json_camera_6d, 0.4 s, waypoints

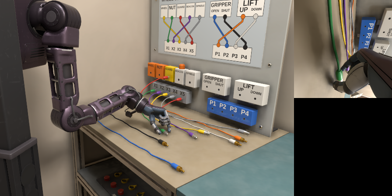R 66 126 992, 34 82 -45, 90 -15 40, 17, tips 13 19 104, 12 60 106, 6 37 62, -8 34 55, -18 33 50. Base. Camera 408, 1 -96 -28
{"arm": {"position": [0.066, 0.126, 0.992], "rotation": [-0.258, 0.546, 0.797, 0.904, -0.154, 0.399], "gripper": 0.017, "thumb": [0.013, 0.019, 0.104], "index": [0.012, 0.060, 0.106], "middle": [0.006, 0.037, 0.062], "ring": [-0.008, 0.034, 0.055], "little": [-0.018, 0.033, 0.050]}, "base": [0.000, 0.000, 0.000]}

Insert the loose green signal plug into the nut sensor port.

{"arm": {"position": [0.066, 0.127, 0.992], "rotation": [-0.259, 0.546, 0.797, 0.904, -0.154, 0.399], "gripper": 0.009, "thumb": [0.012, 0.023, 0.104], "index": [0.012, 0.053, 0.105], "middle": [0.005, 0.037, 0.062], "ring": [-0.008, 0.034, 0.055], "little": [-0.018, 0.033, 0.049]}, "base": [0.000, 0.000, 0.000]}
